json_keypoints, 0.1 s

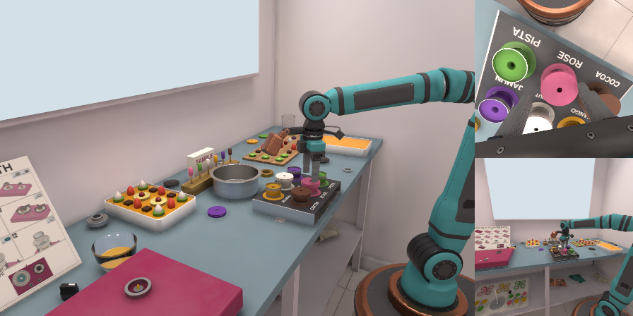R 378 323 107, 0 0 -100, -82 58 0, 71. Base. Camera -202 1181 524, 69 -64 -33, -68 -73 -2
{"arm": {"points": [378.5, 323.3, 226.9, 415.8, 296.8, 107.0, 341.2, 349.6, 106.9]}, "base": [0.0, 0.0, 0.000]}

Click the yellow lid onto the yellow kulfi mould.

{"arm": {"points": [420.1, 290.9, 242.8, 458.0, 265.1, 122.8, 383.9, 318.6, 122.8]}, "base": [0.0, -0.1, 0.000]}
